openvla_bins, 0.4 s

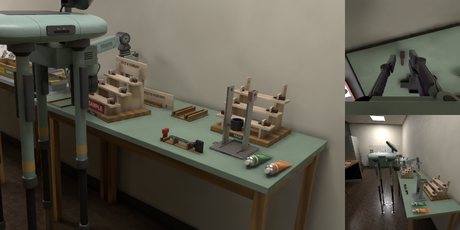R -262 -225 2339, 11 90 42, 61 27 -75, 32. Base. Camera 594, 6 -95 -31

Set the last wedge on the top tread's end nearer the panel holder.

127 148 135 129 129 130 69 128 128 128
